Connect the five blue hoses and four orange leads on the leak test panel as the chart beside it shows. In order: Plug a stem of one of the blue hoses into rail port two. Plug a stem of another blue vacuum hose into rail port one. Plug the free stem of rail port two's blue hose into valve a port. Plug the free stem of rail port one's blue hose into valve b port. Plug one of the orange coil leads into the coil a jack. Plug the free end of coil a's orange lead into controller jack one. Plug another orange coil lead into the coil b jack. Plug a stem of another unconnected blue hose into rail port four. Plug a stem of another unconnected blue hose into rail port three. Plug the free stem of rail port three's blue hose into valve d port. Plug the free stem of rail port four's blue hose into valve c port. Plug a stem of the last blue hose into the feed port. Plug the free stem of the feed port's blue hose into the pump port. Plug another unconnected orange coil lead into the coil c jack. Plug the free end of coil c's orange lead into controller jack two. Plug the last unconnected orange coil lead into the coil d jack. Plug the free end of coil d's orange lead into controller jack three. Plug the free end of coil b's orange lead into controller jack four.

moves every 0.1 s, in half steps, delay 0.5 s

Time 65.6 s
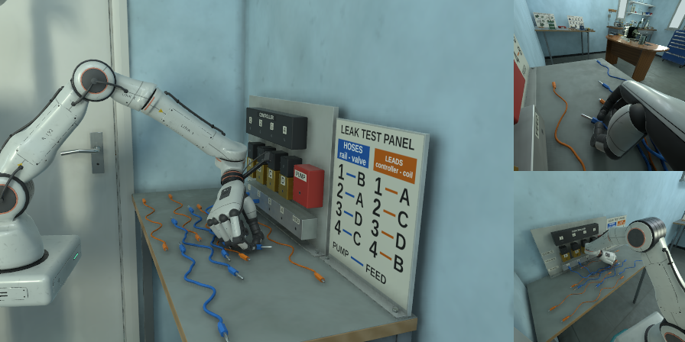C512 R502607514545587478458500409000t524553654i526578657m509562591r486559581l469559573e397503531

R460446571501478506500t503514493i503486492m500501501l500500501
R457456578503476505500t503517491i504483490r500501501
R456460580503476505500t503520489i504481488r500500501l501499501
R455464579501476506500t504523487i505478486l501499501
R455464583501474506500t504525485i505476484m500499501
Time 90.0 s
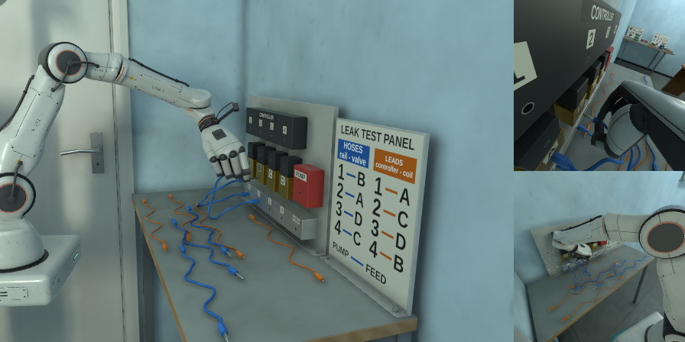C512 R491579580533594513538500408000t525555655i527580656m509564588r486561579l468560572e375493537

hold
hold
hold
R502498499
R505498501
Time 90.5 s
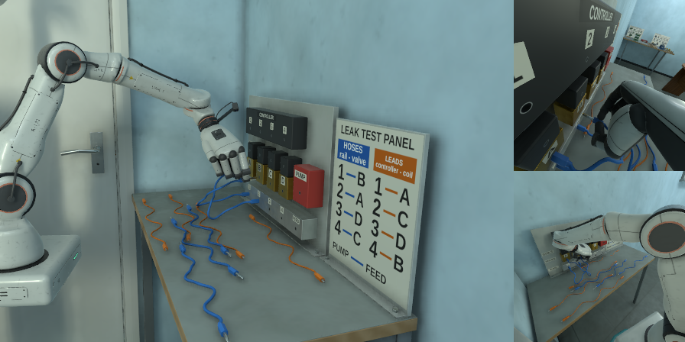C512 R491578580533594514538500408000t523555655i526580656m509565588r486562578l468560571e375493537

R508498502t504513493i502489494r500499501
R507498501
R507498501
R507498501
hold
hold
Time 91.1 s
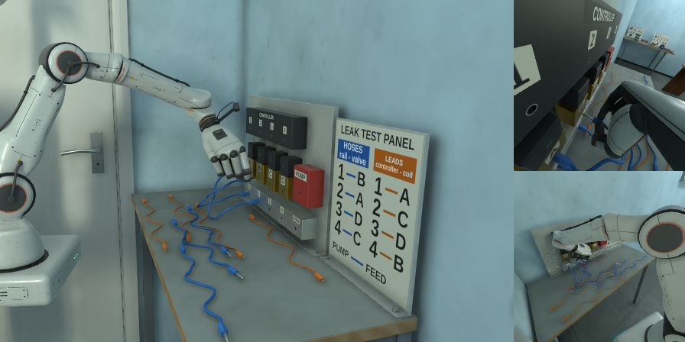C512 R492578581533594514538500408000t523555655i526580656m509565588r486562579l468560572e376494538

hold
R499496498
R503494501499504498500
R504490502501504497500
R504492502502502496500
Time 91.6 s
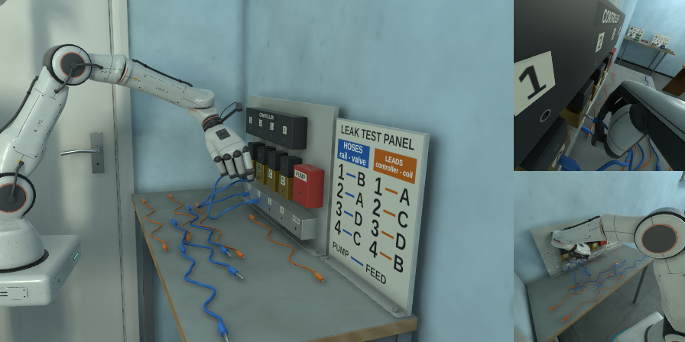C512 R494578581533594514538500408000t523555655i526580656m509565588r486561579l468560572e378495539

R505494501501500495500
R507496501501500495500t504515493i503487493
R510494501503500494500t504517491i503485491m500499501
R511494503503500494500t505520489i504482489
R511494503501500495500t505522487i504479486
R508492502501500495500t506525486i505477485
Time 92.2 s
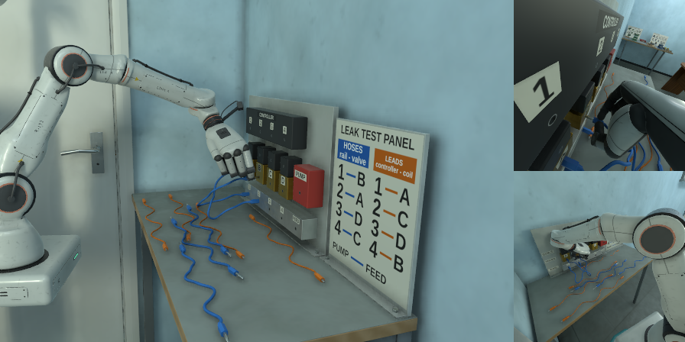C512 R495578582535593513536500407000t524555655i526580657m509565588r486561579l468560572e378495540

R510492501503500494500t507527484i506475483
R511490503503498494500
R514490504502498492500
R515490505502500492500t507527483
R514490504503500494500
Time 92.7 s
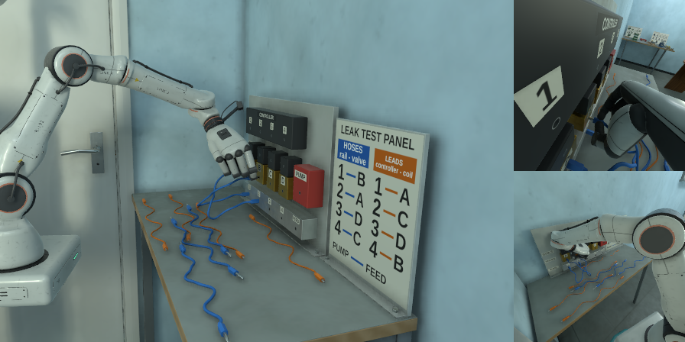C512 R497577583539591514536500407000t524555655i526581657m509564589r486561579l468560572e378495540

R511490503
R510488501
R511490503
hold
hold
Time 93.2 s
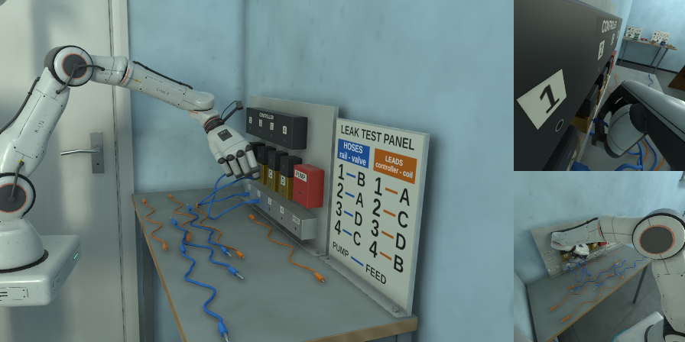C512 R499577584543589516535500407000t523556655i526581657m509564589r486561579l468560572e379495540

R503490498
R498490497
hold
R498490497
hold
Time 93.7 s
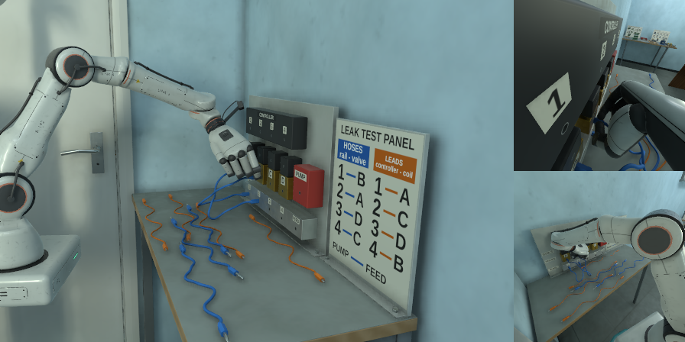C512 R500577584543589516535500406000t523556655i526581657m509564589r486561579l468560572e379496540

hold
R496490498
hold
R495490496
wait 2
R498494497
R499496498t506521488i505480487
Rt502507496i501493496
R499498498t500499500i500501500
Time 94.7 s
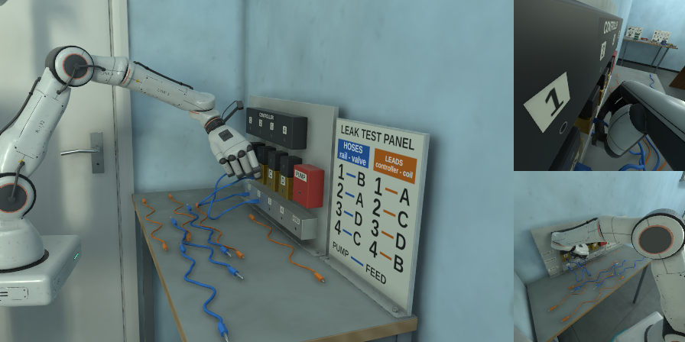C512 R500577584543589516536500407000t523556655i526581657m509564589r486561579l468560572e378495540

Rt500498500
Rt500498500i500502500
Rt500497500i500503500
R499500498t500494500i499506500m500499502r500499502l500499502
Rt501490500i499508500m500499508r500500505l502496504
R498498497i499505499m500497510r500498505l502496508
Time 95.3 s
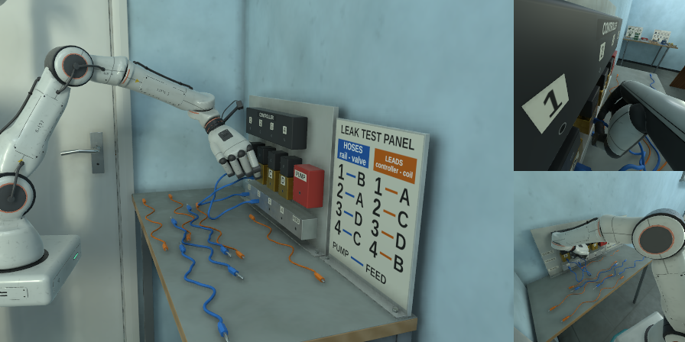C512 R500576584544588517536500407000t523554655i525582657m509564589r486561579l468560572e378495540

Rm500499510r500495506l501499505
Rm500500508r500497506l500499503
Rr500498505l500500502
Rl500500502
Rm500500501r500500503l501500502
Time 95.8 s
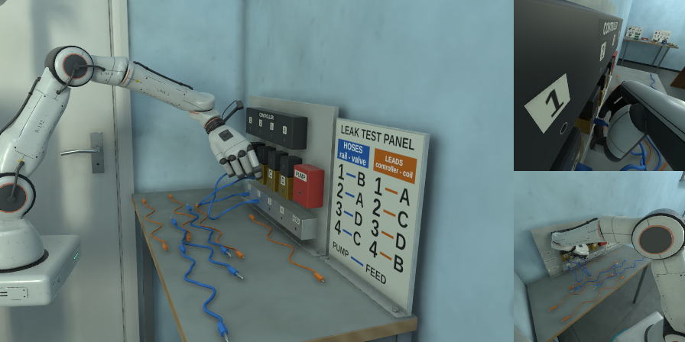C512 R500577584544588517536500407010t524544655i524590657m509562597r486560584l470556577e379495540

Rl501500502
Rr500501502l501500503
Rr500501502
R496494498m499501501
R484480493
R471462486
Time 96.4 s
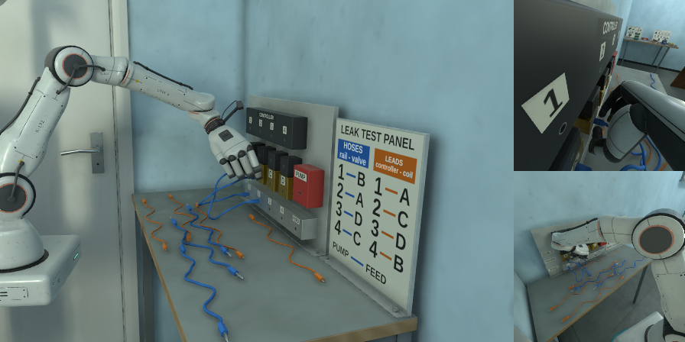C512 R500577584544588517536500407012t524543655i525591657m509561605r486556592l470556582e378495540

R450448478
R437446467500498500500
R447452443499492503500t501503499i501497499m500500499r500500499
R470462418498484508500t500501500i500498500m500500501r499500500
R502484402495476512500t501504498i501496498m500500499r500500499l500500499
R523506399494474513500t500499500i499500500m500500501r500500501l500500501
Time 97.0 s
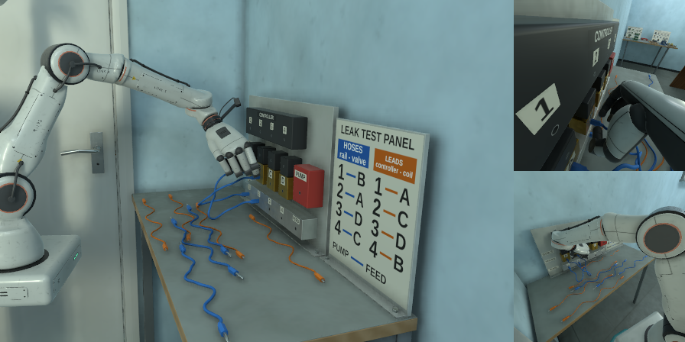C512 R496572582544588517536500407012t524543655i524591657m509562605r486557594l470556584e373492536

R531530402491472512500t500499500
R527546411493472511500i500501501
R527560418492474509500
R530568428492476507500r500500499
R535578443492480507500
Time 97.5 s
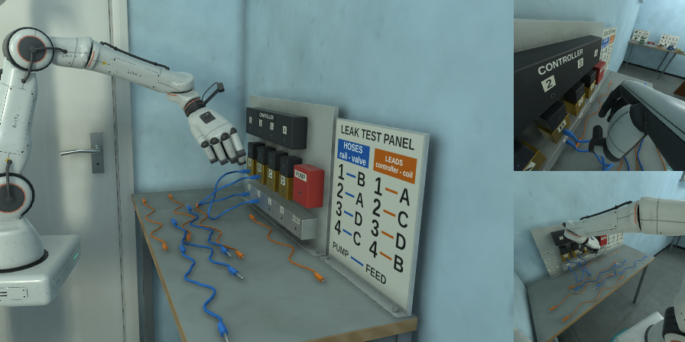C512 R488564563536591521549500413008t524545654i525588656m509562605r486557593l470556584e359486521

R537584463493486504500
R535582485
R531568501499498498500
R525550507
R516534507
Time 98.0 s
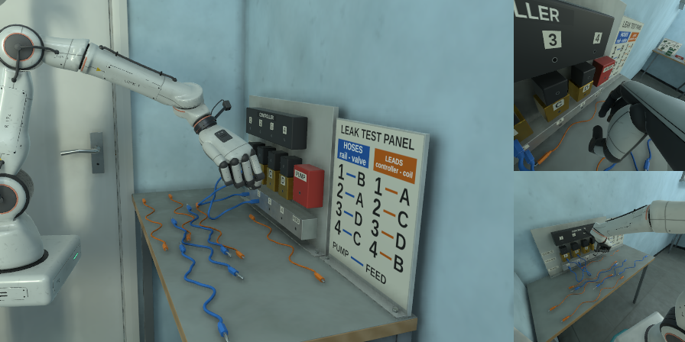C512 R496579542521595522570501428011t524544654i525590657m509562605r486557594l470556585e364486518

R506514503
hold
hold
hold
R508514507504500495500
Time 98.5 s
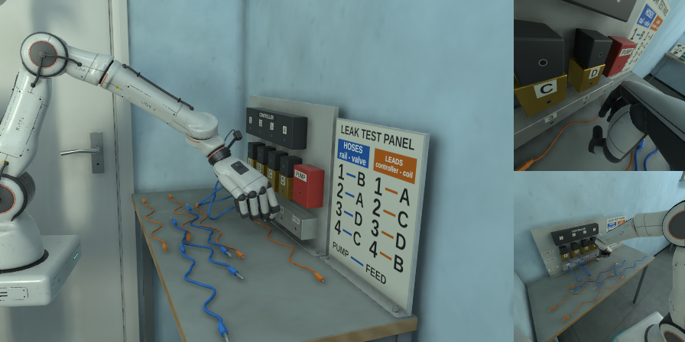C512 R504597539518596521574500433011t524544654i525590657m509562605r486557594l470556585e376490521

R519528512510502490500
R520538511510502490500
R518536511509500492500
R511528507
R504516502
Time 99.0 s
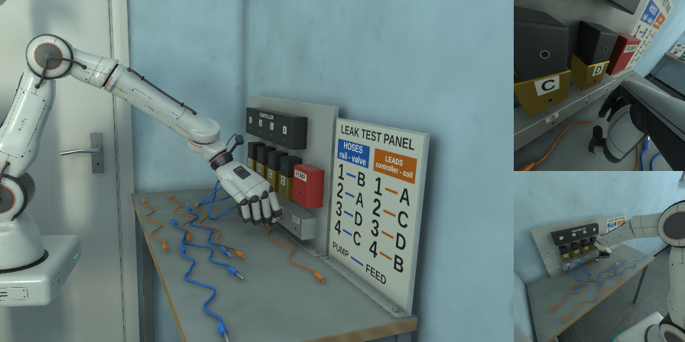C512 R506599540520596522574500432011t524544654i525590657m509562605r486557594l470556585e377491522

R494504497501502497500
R483502491i499500500
R472502484500500500500
R459502477
R443500468
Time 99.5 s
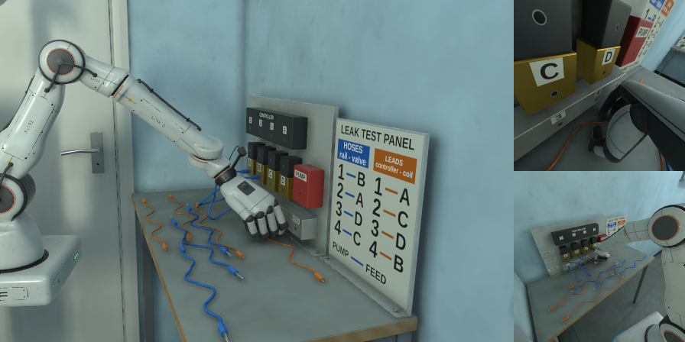C512 R510608543525593527573500432010t524544654i525589656m509562605r486557594l470556585e383493523

R432500461
R425500457t499500501
R428502458
R435502463i500500501
R447502468
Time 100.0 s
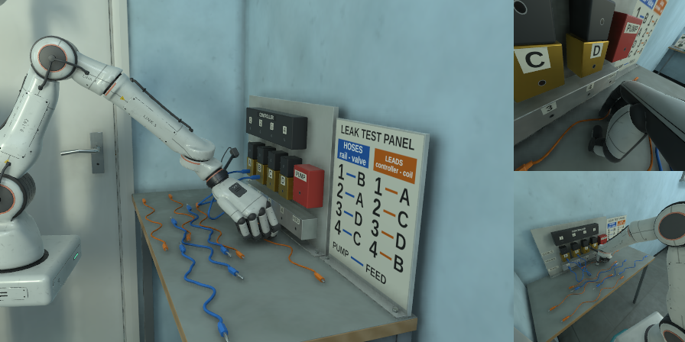C512 R504608539526593527573500432010t525544654i525589656m509562605r486557594l470556585e379491521

R462502478
R473502485t500499501
R486502492
hold
Rt499498500
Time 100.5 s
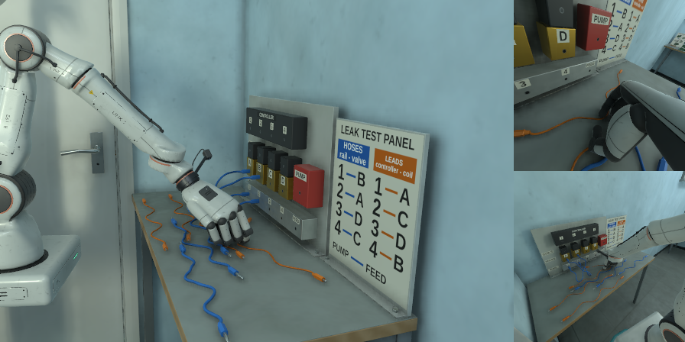C512 R485608528526592527573499432009t524545655i525589657m509562605r486557594l470556585e361486516

hold
R499498498500500500500i499500499
hold
hold
R500500500t500501500
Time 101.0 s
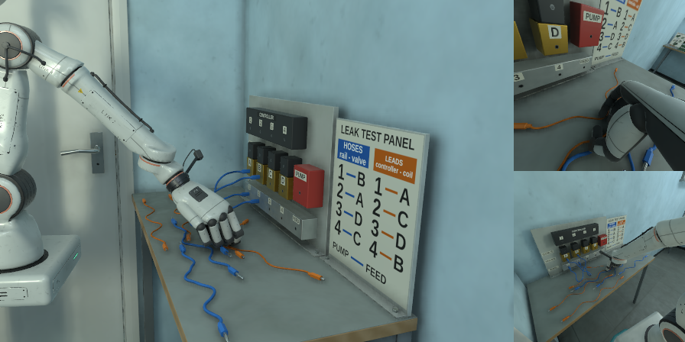C512 R481608527526593527573500432010t525544655i525589657m509562605r486557594l470556585e358485515

Rt500498500i500502500
Rt500492500i499507500
Rt498484502i498512502
Rt497481507i497512506
Rt497484507i497510507
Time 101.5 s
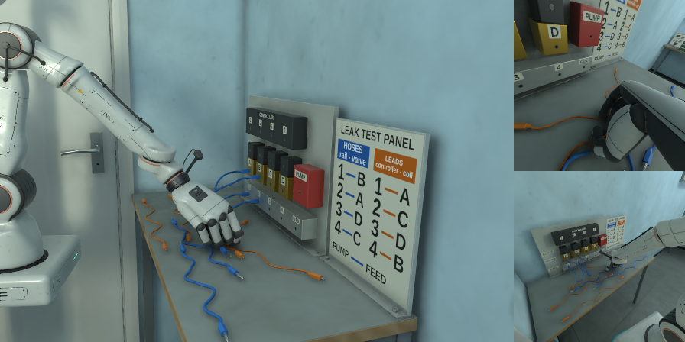C512 R481608527526593527573500432011t524543655i525590656m509562605r486557594l470556585e358485515

Ri498508506
Rt497491504i498507504
Ri498508504
Rt496495503
Rt495496502
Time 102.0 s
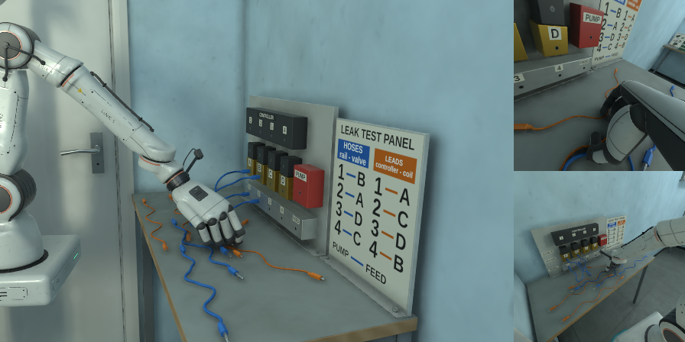C512 R481607527526593527573499432032t523528659i523601661m509562606r486557594l470556585e358485515

Rt497497501i499507502
R497514499
R497498499t497497501
R497476499t497498501i499507502
R483452507499496503500t499501500
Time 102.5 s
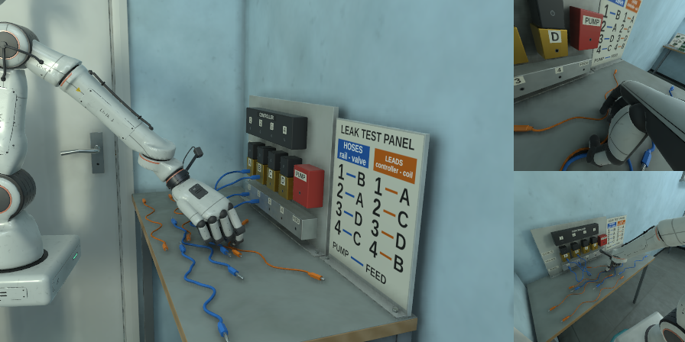C512 R481606527526592528573499432035t522526661i522604663m509562606r486557594l470556585e357485515

R462434517498490504500t503505497i501496497
R435442528496482505500t505511493i503488491
R418460538494478506500t504514494i503484492
R411478546492476507500i502487496
R412488552492472509500i501494499
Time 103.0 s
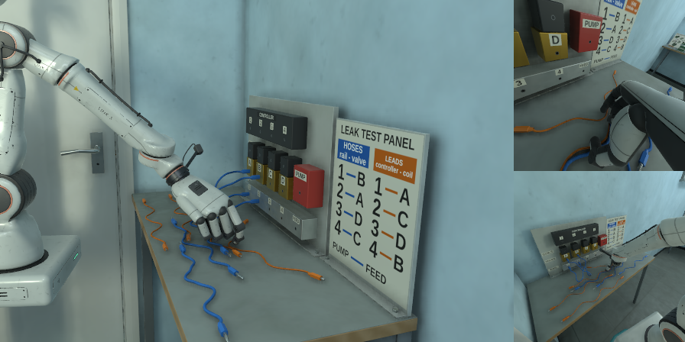C512 R480601527525593527574500432040t519525661i521611665m509562606r486557594l470556585e352485514

R445502566492472509500t501502500i501495500
R492514578493474508500t500502500i500495500
R540524574495482507500t501502500i500496500
R573526560498490504500t500503500
R591526547t500499500i500498499
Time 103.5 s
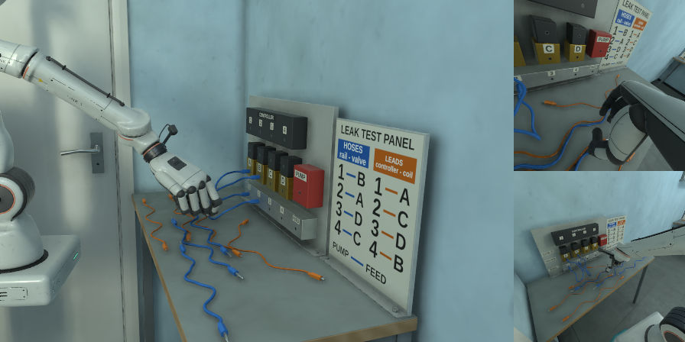C512 R459591538516596524585499448016t524540654i524593657m509562606r486557594l470556585e329486508

R593524539t500505498i501492497m500500497r500500498l501500498
R586522534t500502500i500499500m500501500r499500500l501500500
R576518528i500502501m500500501r500500501
R558512520r500500501
R537506513m500500501
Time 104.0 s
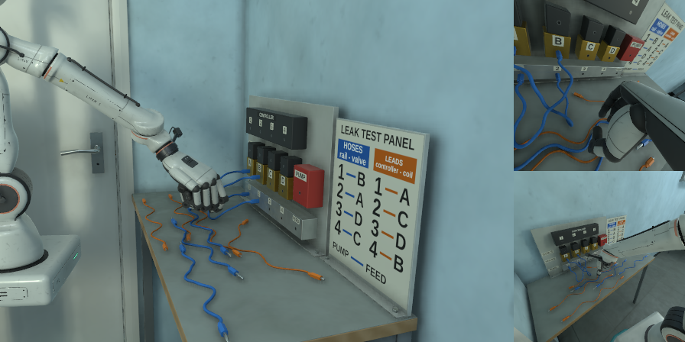C512 R470596555509597521592501460011t524543655i525589657m509562605r486557594l470556585e349484514

R520502507
hold
hold
R498498497502500499500
R499498498
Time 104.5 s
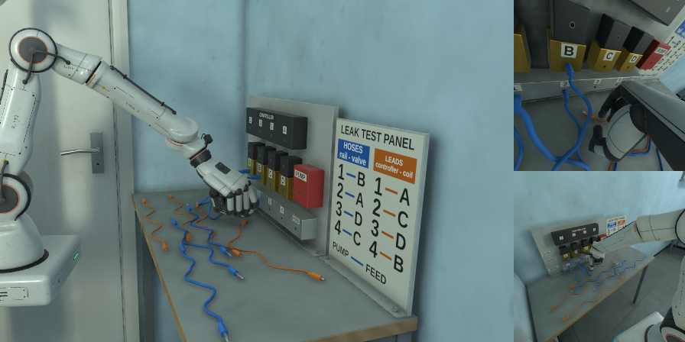C512 R487601562508597521592501460009t524545655i525589657m509562605r486557594l470556585e367488522

hold
hold
hold
R505502501499508498500
R513506506499516498500
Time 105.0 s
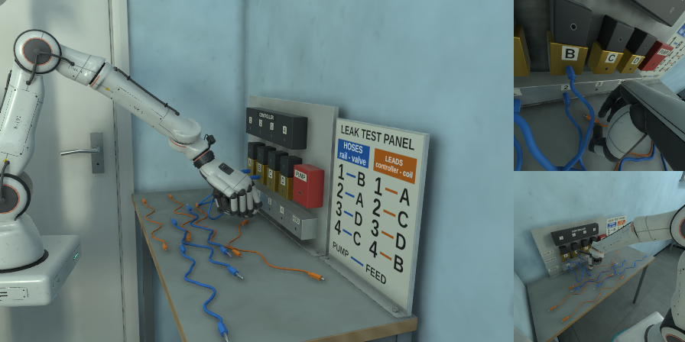C512 R488601562509597522592501460009t524545655i525589657m509562606r486557594l470556585e368488522

R517514509499516498500
R516520507502514499500
R509520504502508499500
R503514501
R492504502
R484500504
R479498507
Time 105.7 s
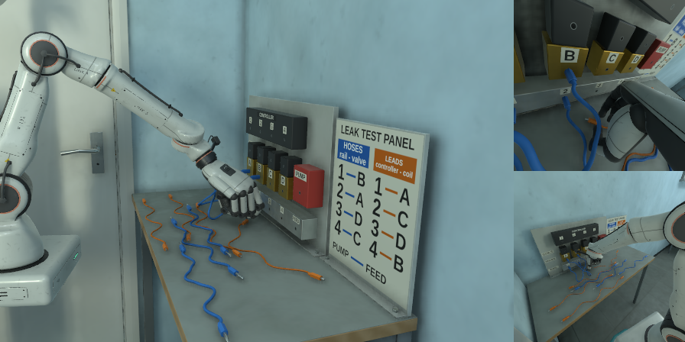C512 R492604564512597521587500451009t524545655i525589657m509562606r486557594l470556585e373490526

R479500507
R481502506
R482504505
R488504502t500499500
R496502500
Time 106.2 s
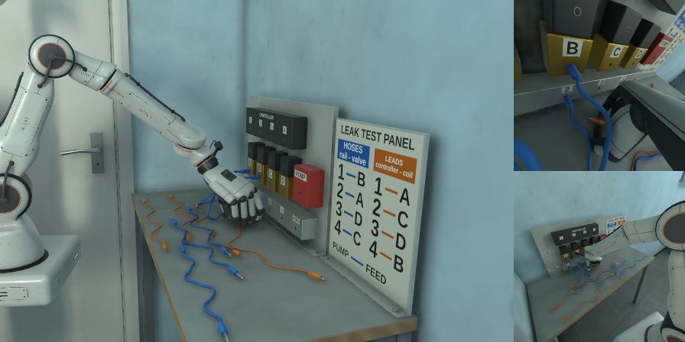C512 R491606565513597521586500449009t524545655i525589657m509562606r486557594l470556585e373490526

R503502498
R507502496t500503500
R506500494t500505500
hold
Rt500503500
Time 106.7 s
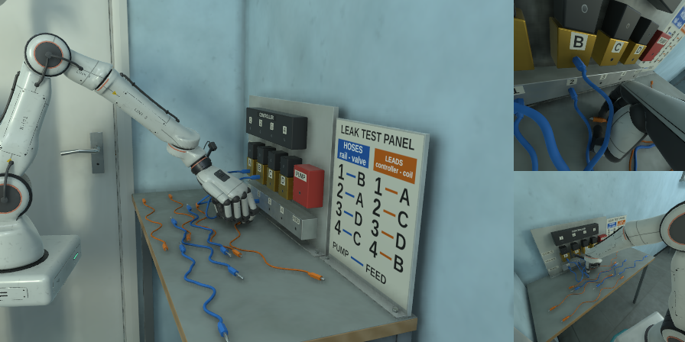C512 R487607567513597521586500449009t524545655i525589657m509562606r486557594l470556585e371489526

Rt500502500
Rt500502500
Rt500503500
hold
Rt500503500
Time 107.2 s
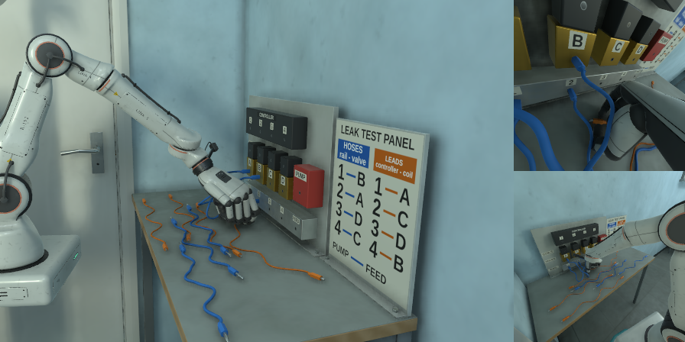C512 R488608566513597521586500449005t524549655i525589657m509562606r486557594l470556585e372490527

hold
Rt500502500
Rt500502500
Rt500502500
Rt500502500
Rt500503500
hold
Rt500502500
Rt500503500
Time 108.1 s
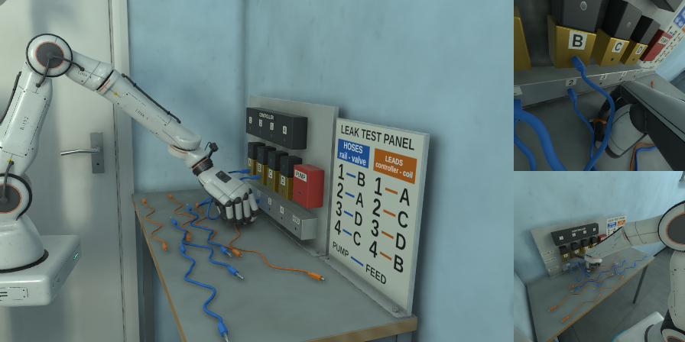C512 R488608566513597521586500449000t524555655i525589657m509562606r486557594l470556585e372490527

hold
Rt501503500
Rt501499500
Rt501502498i500496498m500500498r500500499l500500499
Ri500495498m500500497r500500497l500500498
Rm500500497l500500497
Rt500502499m500500498r500501497
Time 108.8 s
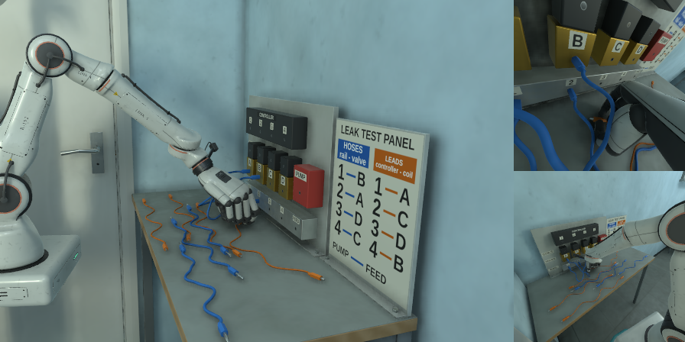C512 R488608566513597521586500449000t524559655i525589657m509562606r486557594l470556585e372490527

Rt500503499i500497499m500500498l500500498
Rt500504498m500500498r500501498
R497498499i501496499m500500498l501501498
R496490498t501505497i501495498
R493482495m500500499r500500499
